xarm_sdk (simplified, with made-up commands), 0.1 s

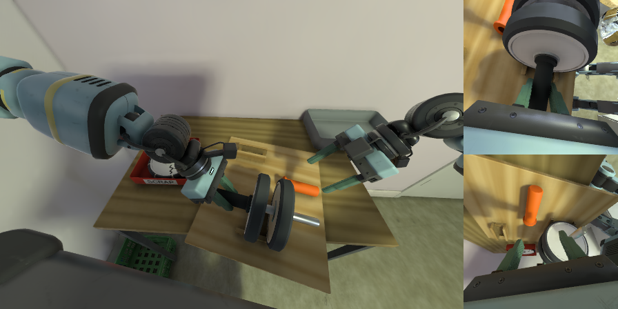R 490 -156 842, -12 59 -80, -93 -35 -11, 71. L 401 54 796, -6 -55 -83, -100 9 1, 32. Base. Head 12 49. Camera 233 16 1160, 65 13 -75, 20 -98 0
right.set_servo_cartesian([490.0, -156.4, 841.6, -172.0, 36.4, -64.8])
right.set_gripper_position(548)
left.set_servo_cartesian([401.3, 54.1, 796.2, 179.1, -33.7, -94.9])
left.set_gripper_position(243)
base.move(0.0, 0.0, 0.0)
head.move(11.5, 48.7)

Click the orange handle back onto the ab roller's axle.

right.set_servo_cartesian([494.5, -162.1, 822.2, -173.8, 40.1, -74.5])
left.set_servo_cartesian([401.2, 54.0, 796.7, 179.2, -33.9, -94.9])
left.set_gripper_position(2)
base.move(0.0, 0.1, 0.0)
head.move(11.4, 48.7)
